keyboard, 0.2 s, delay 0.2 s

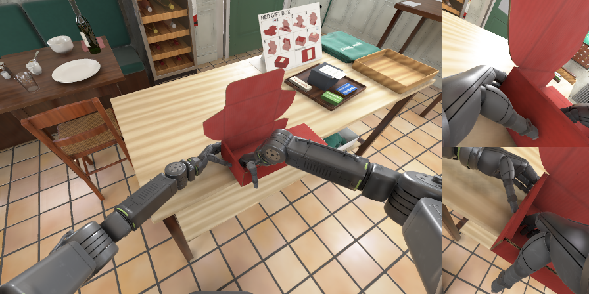R 90 605 370, -4 95 -30, -45 26 85, 81, tips 13 -12 103, 27 94 102, 3 90 106, -11 90 102, -23 87 86. L 25 593 452, 96 26 7, 7 0 -100, 81, tips 14 5 105, 18 -91 104, 3 -90 105, -11 -90 102, -24 -88 86. Base. Head 0 50. Camera 1417, 0 77 64, 100 0 0

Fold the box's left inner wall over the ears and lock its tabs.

R> a2 r8 w9 i7 e1 j2 x1 index -2 0 1 L> a1 x15 thumb 0 2 0
